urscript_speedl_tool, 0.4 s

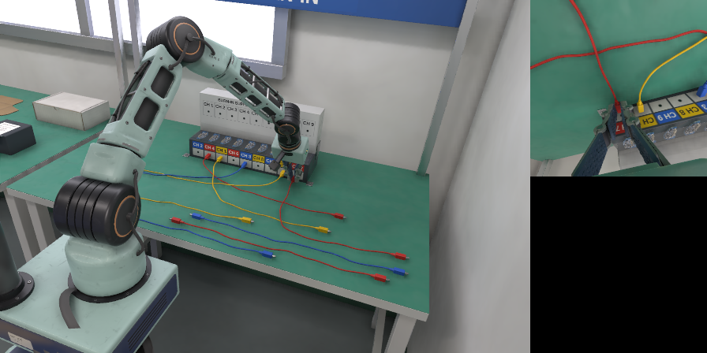R 129 629 1094, 17 87 47, -94 0 34, 11. Base. Camera 674, 3 50 86, 100 -6 0

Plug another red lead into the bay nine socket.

speedl(in_tool([-0.043, -0.001, 0.026, 0.00, 0.02, 0.00]), a=5)
rq_move(255)
set_base([0.000, 0.000, 0.000])
